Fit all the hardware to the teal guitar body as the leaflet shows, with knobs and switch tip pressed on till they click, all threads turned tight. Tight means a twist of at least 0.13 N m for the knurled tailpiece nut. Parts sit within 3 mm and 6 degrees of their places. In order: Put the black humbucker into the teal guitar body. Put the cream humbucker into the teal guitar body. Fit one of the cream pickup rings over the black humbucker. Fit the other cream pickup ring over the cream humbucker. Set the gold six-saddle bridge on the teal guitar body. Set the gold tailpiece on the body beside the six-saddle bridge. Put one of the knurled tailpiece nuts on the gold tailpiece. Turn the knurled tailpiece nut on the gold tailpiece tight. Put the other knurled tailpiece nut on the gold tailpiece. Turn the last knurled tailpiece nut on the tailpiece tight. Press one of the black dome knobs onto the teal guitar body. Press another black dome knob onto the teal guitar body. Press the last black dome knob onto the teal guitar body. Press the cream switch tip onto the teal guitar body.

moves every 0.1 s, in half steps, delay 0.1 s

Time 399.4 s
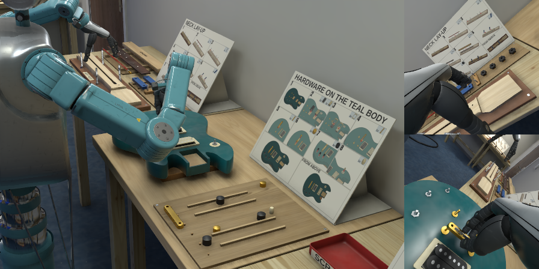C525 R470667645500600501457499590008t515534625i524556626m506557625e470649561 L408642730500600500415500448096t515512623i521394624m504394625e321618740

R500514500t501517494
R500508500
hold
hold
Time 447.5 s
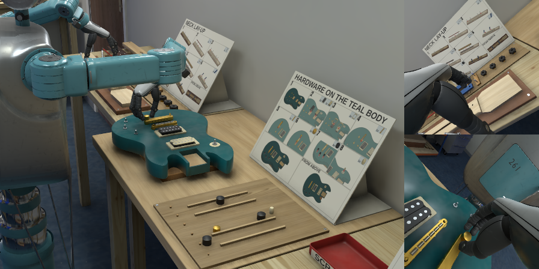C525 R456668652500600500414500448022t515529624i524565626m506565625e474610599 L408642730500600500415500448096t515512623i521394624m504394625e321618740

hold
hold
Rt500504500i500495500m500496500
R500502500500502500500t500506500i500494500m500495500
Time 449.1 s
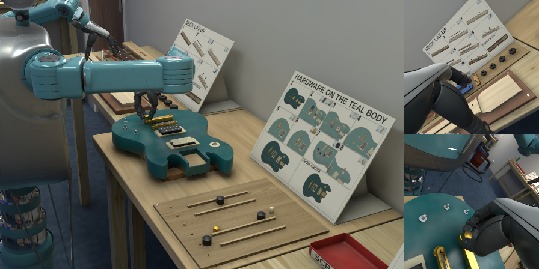C525 R456668652501600498424502565008t515535624i524559625m506558625e481606570 L408642730500600500415500448096t515512623i521394624m504394625e321618740

R500498500502584502500m500496498e497440460
R500498500502568502500
R500500500502560500500
R500500500500558500500e490440507
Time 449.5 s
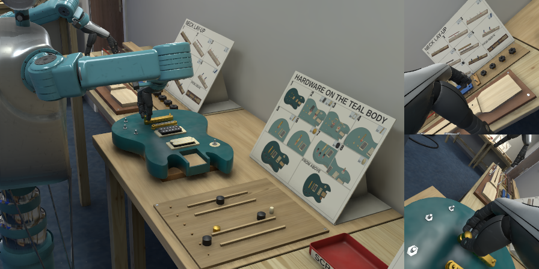C525 R456668651500600500468501595008t515535624i524559625m506558624e480594564 L408642730500600500415500448096t515512623i521394624m504394625e321618740

R500498500500556500500
R500500500500556500500
R500500500500558502500
R500500500500572500500
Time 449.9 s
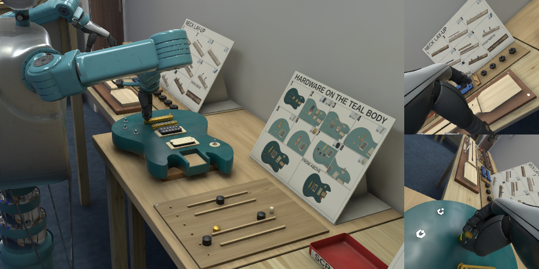C525 R455668651500600499509501600008t515536624i524559625m506559625e480592565 L408642730500600500415500448096t515512623i521394624m504394625e321618740

R500500502500590500500e503526542
R500498502502602500500
R500498502502604500500e490512587
R500500502500604500500
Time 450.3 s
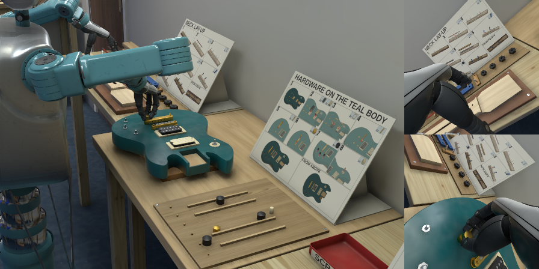C525 R455668651499600500571501571008t515535624i524559625m506559625e480597578 L408642730500600500415500448096t515512623i521394624m504394625e321618740

R500500502500602498500e475514600
R500498502500574498500
hold
R502498500498508500500
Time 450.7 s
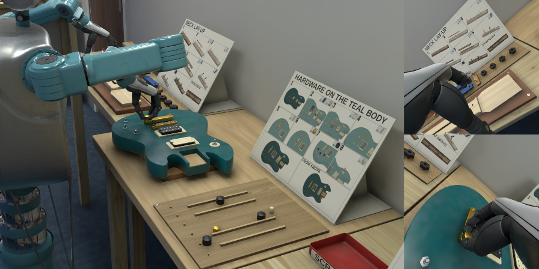C525 R455668652500600501596500527008t514535624i524559625m506559625e477599592 L408642730500600500415500448096t515512623i521394624m504394625e321618740

hold
hold
Rt503511496
Rt501505499i499497499m500498499
R502500500500498500500t500499500i500501500m500501500
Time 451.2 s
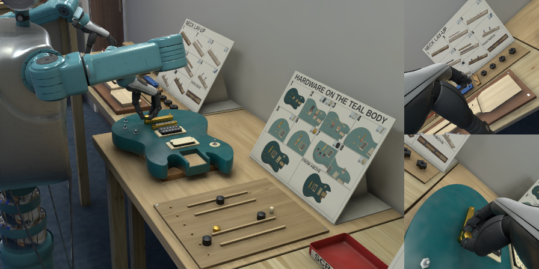C525 R455668652500600500597500526009t515535624i524559625m506558624e476599592 L408642730500600500415500448096t515512623i521394624m504394625e321618740

R502500500500492500500
R502500500500458500500t500499500i500502500m500502500
R500500500500420502500t500499500i500503500m500503500e521484424
R500500498500402502500t500497500i500504500m500505500
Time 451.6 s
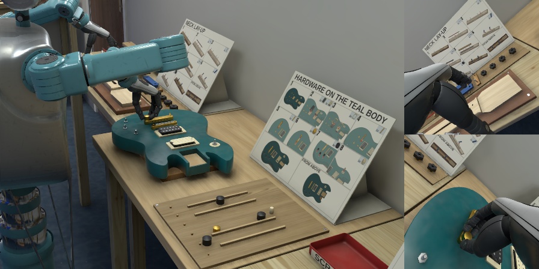C525 R455668652500600500585500553014t515532624i524561625m506561625e479598584 L408642730500600500415500448096t515512623i521394624m504394625e321618740

R500500498500398500500m500503500e518486403
R502502498500396500500t500498499i500503500
R500502498498398502500t500499500m500501500e502476434
R500500500500416502500t501499500e494462468
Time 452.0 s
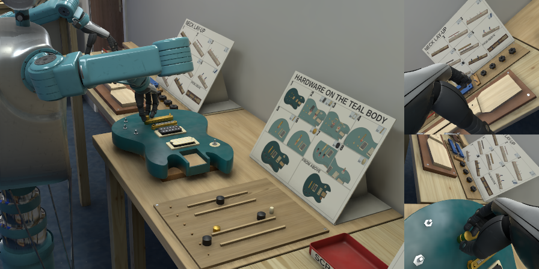C525 R455669651500600498526502597020t514529624i524565625m506564625e480594567 L408642730500600500415500448096t515512623i521394624m504394625e321618740

R500498502502436502500m501501501
R500500500500446502500m501501501e488456505
R502500500500448500500
R502498502502448500500e502510500
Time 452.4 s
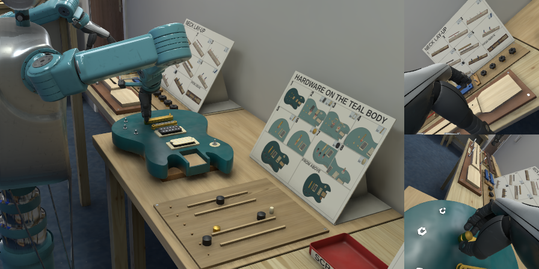C525 R455668651500600499487501599021t515529624i524565625m506565625e479587566 L408642730500600500415500448096t515512623i521394624m504394625e321618740

R502498504500448500500e517564487
R500502500500448500500e519586485
R500502498500444500500e514588495
R500500498500426500500
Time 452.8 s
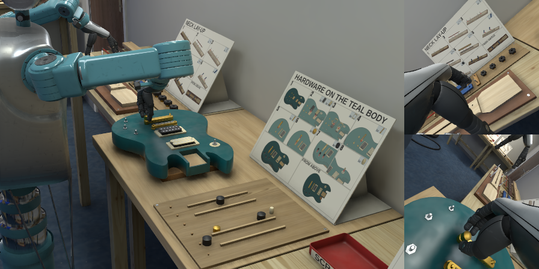C525 R456668652500600500446500584021t515529624i524565625m507565626e481601565 L408642730500600500415500448096t515512623i521394624m504394625e321618740

R500500500498406500500
R500500504500396500500
R498502504500396500500
R498502502500396500500e478510596
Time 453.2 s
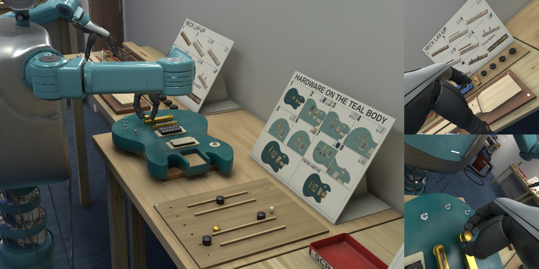C525 R456668652500600500404500528022t515529624i524565625m507565626e481611579 L408642730500600500415500448096t515512623i521394624m504394625e321618740

R500500500500396498500
R500500502500396496500e466488592
R500500502498406496500
R500500502498444496500
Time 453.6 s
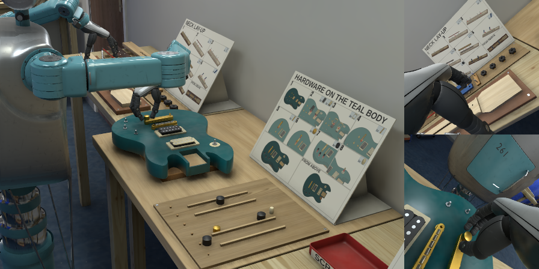C525 R455668652499600500410500457021t515529624i524565625m507565626e475610597 L408642730500600500415500448096t515512623i521394624m504394625e321618740

R500502500498480498500
hold
R502500500500500498500
Rt500503500i500496500m500496500
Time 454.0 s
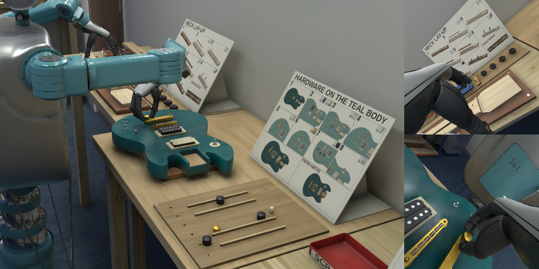C525 R455668652500600500414499449021t515529624i524565625m507565626e474610600 L408642730500600500415500448096t515512623i521394624m504394625e321618740

Rt500504500i500495500m500494500
R502500500502502498500i500495500
Rt500504501i500494500m500494500
Ri500494500m500499500
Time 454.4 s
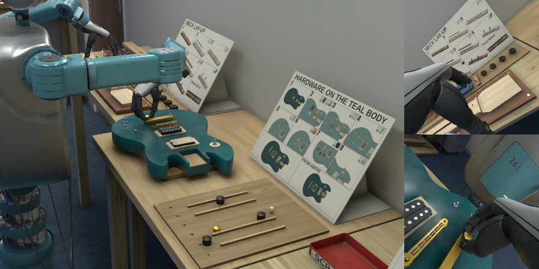C525 R456668652501600500414501449013t515532624i524560626m507561626e474610599 L408642730500600500415500448096t515512623i521394624m504394625e321618740

Rt500502500i500500499
R502500500500510500500t500505498i499497499m499495498
R502502500500546500500t501510496i499494498m499492497e518496465
R502502498500580500500t501512496i498492498m499491496
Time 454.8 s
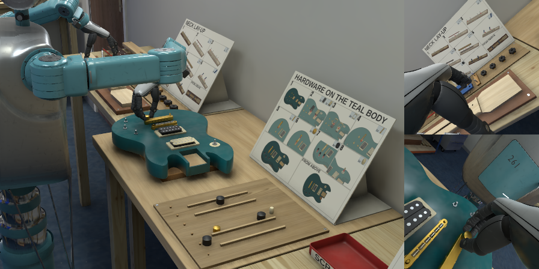C525 R456668652501600500410501455011t515534624i524560626m506560626e474610598 L408642730500600500415500448096t515512623i521394624m504394625e321618740

R502500498500598500500t501513496i498492497e531494420
R502500500500604500500t502512496
R502500500502604500500
R502500500502604500500e516478413
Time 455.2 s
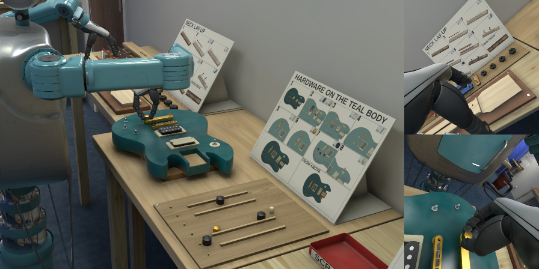C525 R456668652502600499406502534008t514535624i524559625m506558625e481608578 L408642730500600500415500448096t515512623i521394624m504394625e321618740

R502498500502602502500
R502498500502596502500e502448440
R502498500502582500500e496434464
R502498500502568500500
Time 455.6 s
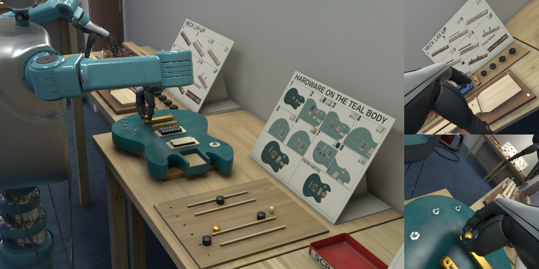C525 R456668651501600498443502582008t515535624i524559625m506558625e481602567 L408642730500600500415500448096t515512623i521394624m504394625e321618740

R502500500500560500500
R502500500500556500500e492462501 Le498500500
R500500500500558500500
R500500500500562500500
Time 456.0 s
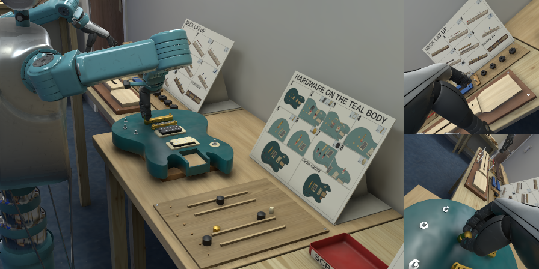C525 R455668651500600498490502599008t515535624i524559625m506558625e479590565 L408642730500600500415500448096t515512623i521394624m504394625e321618740

R500500500500568500500
R500500500502582500500
R500500500502596500500
R502500502502602500500e497518570
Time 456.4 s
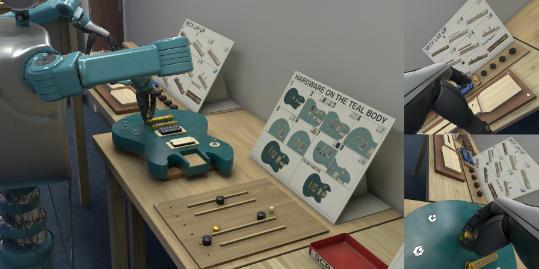C525 R455668651499600499547501588008t515535624i524559625m506558625e481596570 L408642730500600500415500448096t515512623i521394624m504394625e321618740

R502500502500604500500
R502498502500604500500e478510598
R500498500500594498500
R500498500500556498500
